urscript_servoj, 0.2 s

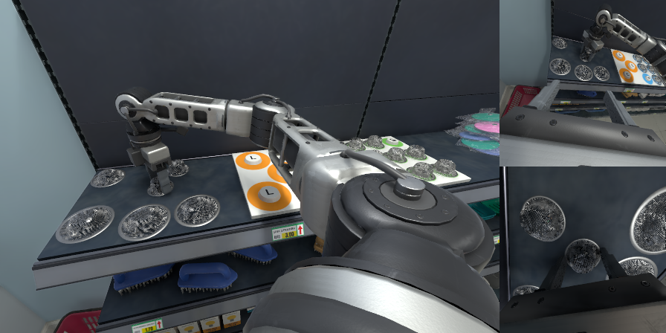R joints 85 49 -79 77 -95 96 -49, 522 -320 1037, 0 0 -100, -97 23 0, 62. L joints 96 44 -66 129 -93 59 38, 374 -5 1247, 38 -73 -57, -84 -53 12, 83. Torso joints 479. Base. Head -58 33. Camera 87 -76 1372, 45 -71 -54, -85 -53 0
servoj([1.4818, 0.8558, -1.3839, 1.3470, -1.6566, 1.6768, -0.8616]) # right
rq_move(110) # right
servoj([1.6806, 0.7728, -1.1485, 2.2480, -1.6223, 1.0309, 0.6607]) # left
rq_move(62) # left
set_torso([0.479])
set_base([0.000, 0.000, 0.0000])
set_head([-1.0111, 0.5756])

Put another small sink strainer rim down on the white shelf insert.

servoj([1.4795, 0.8627, -1.3812, 1.3554, -1.6562, 1.6691, -0.8601]) # right
rq_move(159) # right
set_base([0.000, 0.000, -0.0004])
